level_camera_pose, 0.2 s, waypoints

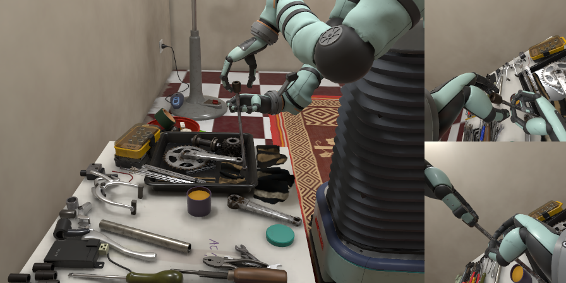R 57 364 855, -44 0 -90, -90 0 44, 0, tips 16 30 90, 16 44 92, 5 38 53. L 63 301 861, 2 100 1, 94 -2 34, 38, tips 13 -14 104, 18 -64 105, 3 -64 105. Camera 969, 0 46 89, 100 0 0
R514591464456500410410500544000t500500500i500500500m500500500 L516575465502600501594498534038t500500500i500500500m500500500

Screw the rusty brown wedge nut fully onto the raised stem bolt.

Rt501509496i501492494 L516575466499600500577500564037
